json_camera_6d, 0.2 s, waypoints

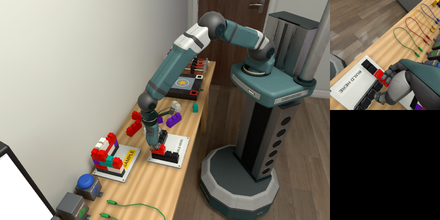R -28 131 981, 23 25 94, -21 96 -20, 37, tips 15 18 124, 21 70 124, 4 70 123. Base. Camera 845, -6 -77 -63
{"arm": {"position": [-0.028, 0.131, 0.981], "rotation": [0.952, 0.148, -0.266, -0.206, 0.957, -0.203], "gripper": 0.037, "thumb": [0.015, 0.018, 0.124], "index": [0.021, 0.070, 0.124], "middle": [0.004, 0.070, 0.123]}, "base": [0.000, 0.000, 0.000]}

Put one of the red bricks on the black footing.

{"arm": {"position": [-0.027, 0.148, 0.993], "rotation": [0.952, 0.146, -0.267, -0.203, 0.959, -0.198], "gripper": 0.042, "thumb": [0.015, 0.018, 0.124], "index": [0.021, 0.077, 0.126], "middle": [0.004, 0.076, 0.125]}, "base": [0.000, 0.000, 0.000]}
